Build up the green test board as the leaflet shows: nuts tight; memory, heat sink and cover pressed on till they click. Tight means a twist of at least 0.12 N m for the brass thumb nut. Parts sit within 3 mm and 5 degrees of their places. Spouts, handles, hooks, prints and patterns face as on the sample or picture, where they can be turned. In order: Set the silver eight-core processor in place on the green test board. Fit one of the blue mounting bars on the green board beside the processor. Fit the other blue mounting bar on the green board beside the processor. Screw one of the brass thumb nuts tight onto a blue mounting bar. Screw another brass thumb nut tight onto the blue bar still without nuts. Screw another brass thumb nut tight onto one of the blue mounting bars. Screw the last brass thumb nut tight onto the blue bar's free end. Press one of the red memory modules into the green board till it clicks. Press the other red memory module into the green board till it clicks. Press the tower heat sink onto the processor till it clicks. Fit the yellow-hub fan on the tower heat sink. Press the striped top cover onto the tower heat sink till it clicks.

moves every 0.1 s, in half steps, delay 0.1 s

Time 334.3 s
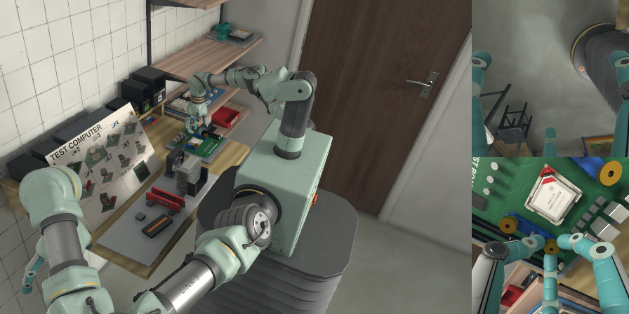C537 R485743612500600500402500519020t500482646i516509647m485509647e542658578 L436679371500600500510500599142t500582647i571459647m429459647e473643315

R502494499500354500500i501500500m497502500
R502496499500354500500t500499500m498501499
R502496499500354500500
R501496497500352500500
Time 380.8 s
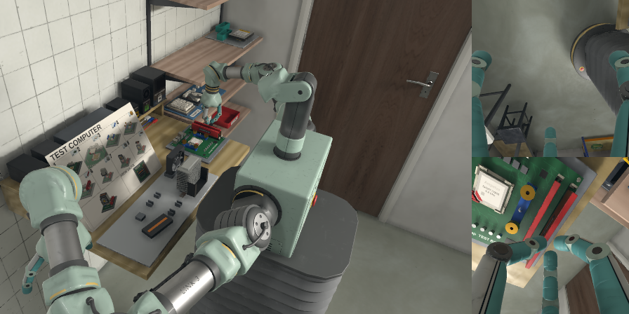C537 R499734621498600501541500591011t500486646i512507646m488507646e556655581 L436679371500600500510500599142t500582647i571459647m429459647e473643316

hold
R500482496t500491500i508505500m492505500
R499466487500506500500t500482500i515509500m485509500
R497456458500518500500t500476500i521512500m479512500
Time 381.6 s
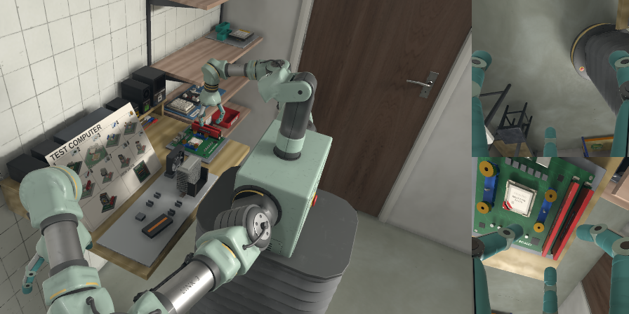C537 R498725606499600502560500580078t500453646i540523646m460523646e563651581 L436679371500600500510500599142t500582647i571459647m429459647e473643316

R488456368497560499500
R487460366497562499500
R487464366497562499500
R486468364500562500500e478484498
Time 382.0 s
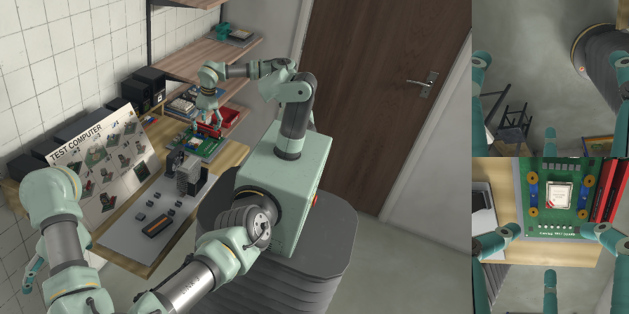C537 R495719585499600501584500555080t500452646i542524646m458524646e565649581 L436679371500600500510500599142t500582647i571459647m429459647e473643316

R486470364500562500500e469480497
R485472362500564500500e455482496
R485474362498564501500
R486474364498564501500
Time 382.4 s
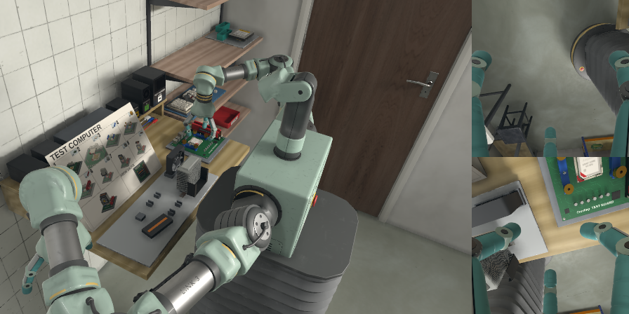C537 R492714562500600502597500523080t500452646i542524646m458524646e560646581 L436679371500600500510500599142t500582647i571459647m429459647e473643316

R488476363497562499500
R486482364497562499500
R488490363499562498500
R486500370500562500500
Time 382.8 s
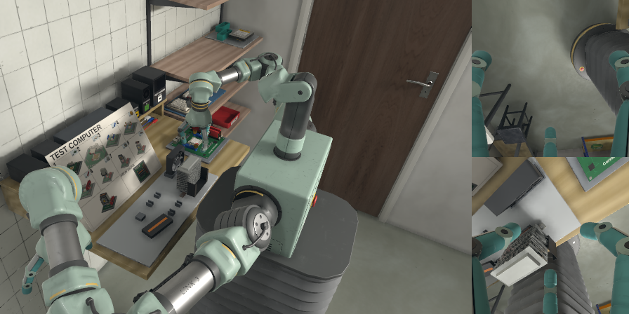C537 R490712540501600501599499488080t500452646i542524646m458524646e547645579 L436679371500600500510500599142t500582647i571459647m429459647e473643316

R488510380500556500500
R493522409498544501500
R497528441498528501500
R499524470498516501500
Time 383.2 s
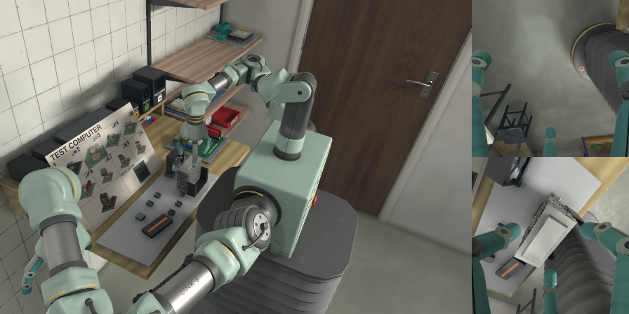C537 R488714524501600502593500464080t500452646i542524646m458524646e535647576 L436679371500600500510500599142t500582647i571459647m429459647e473643316

hold
hold
hold
hold
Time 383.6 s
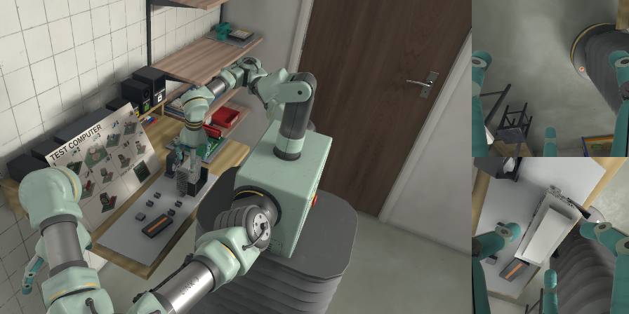C537 R487716522501600501592499460080t500452646i542524646m458524646e532649575 L436679371500600500510500599142t500582647i571459647m429459647e473643316

hold
hold
R503498503
R504498505
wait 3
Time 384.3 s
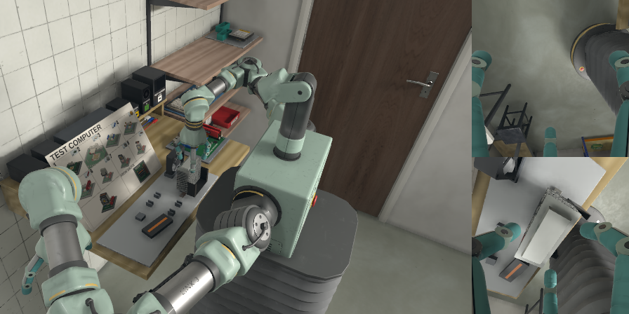C537 R488716522501600501592499460080t500452646i542524646m458524646e532649575 L436679371500600500510500599142t500582647i571459647m429459647e473643316

hold
R503512501
R503526503
R503534503
R503532503
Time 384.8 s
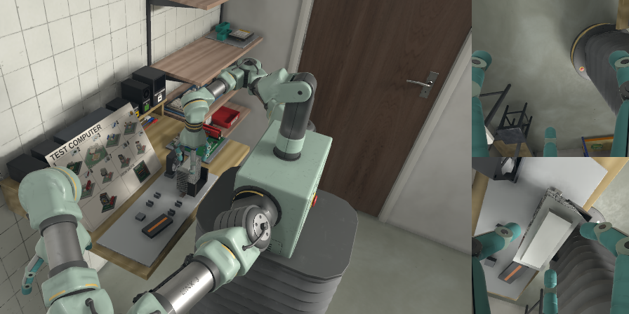C537 R488720523501600501592499460080t500452646i542524646m458524646e532651575 L436679371500600500510500599142t500582647i571459647m429459647e473643316

R503522501
hold
hold
hold
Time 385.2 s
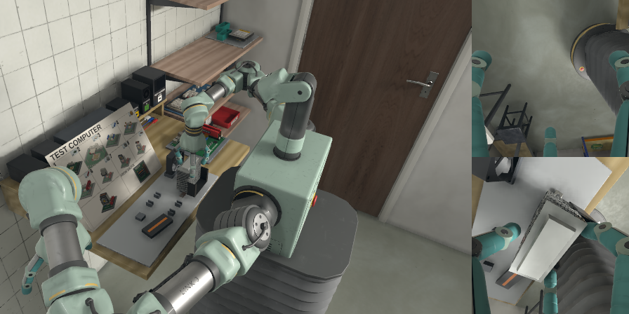C537 R488723523501600501592499460080t500452646i542524646m458524646e532653575 L436679371500600500510500599142t500582647i571459647m429459647e473643316

hold
Rt500505500i496497500m504497500
hold
Rt500505500i496498500m504498500
Rt500505500i496498500m504498500
Rt500505500i496498500m504498500
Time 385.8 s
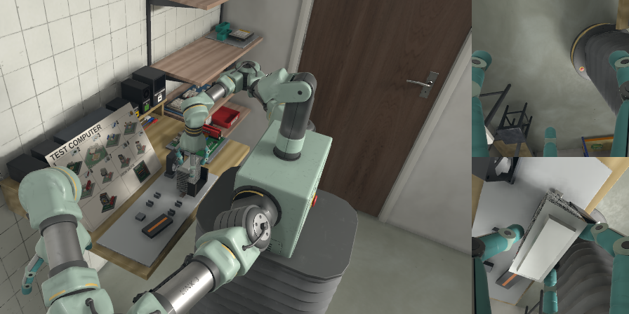C537 R488723523501600501592499460072t500457646i538522646m462522646e532653575 L436679371500600500510500599142t500582647i571459647m429459647e473643316

Rt500505500i496498500m504498500
Rt500505500i496498500m500500501
Rt500499500i496497500m499500500
Rt500501500i499499500m502499500
Rt500514497i484490496m518489495
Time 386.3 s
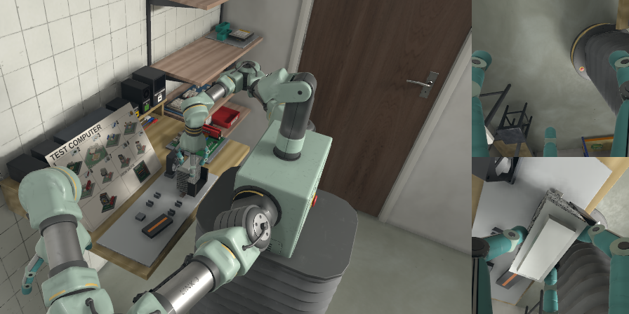C537 R488723523501600501592499460066t500460647i535521647m463521647e532653575 L436679371500600500510500599142t500582647i571459647m429459647e473643316

Rt500527491i470482487m532481487
Rt500534485i461477478m538477478
Rt500534485i468478481m531478482
Rt500538483i474476483m526476483
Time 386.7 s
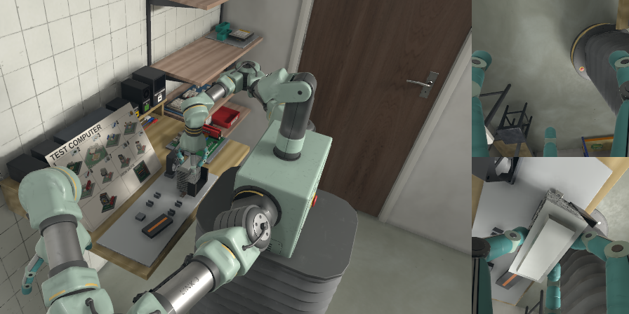C537 R487723523501600501592500460047t500463646i521519643m479519643e532653575 L436679371500600500510500599142t500582647i571459647m429459647e473643316

Rt500535485i473477482m528477482
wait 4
R504494499
hold
hold
R503476503
R503458514
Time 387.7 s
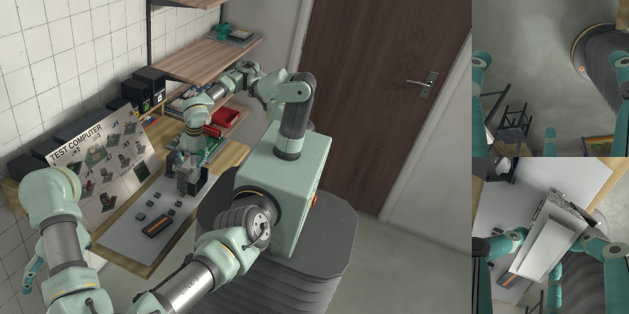C537 R488723523501600501591500460045t500463646i520519643m480519644e532653575 L436679371500600500510500599142t500582647i571459647m429459647e473643316

R504438544i475477482m525477482e538456511
R504426576
R505416601
R505412614
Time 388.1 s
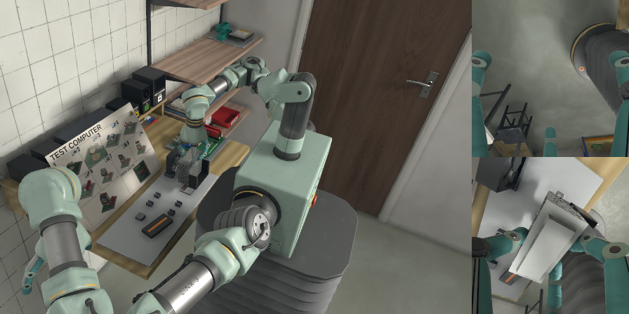C537 R488715528501600501592499460045t500463646i520519643m480519643e537648576 L436679371500600500510500599142t500582647i571459647m429459647e473643316

R505410618
R503414619
R503424623
R504440627
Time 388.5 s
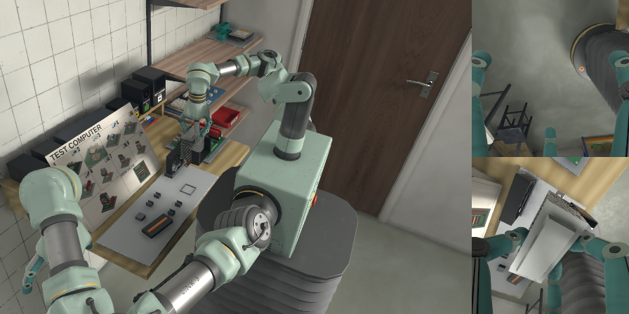C537 R488700550501600500591499460045t500463646i520519643m480519643e553640579 L436679371500600500510500599142t500582647i571459647m429459647e473643316

R506466633
R506490637
R505522635
R505544631503502501500
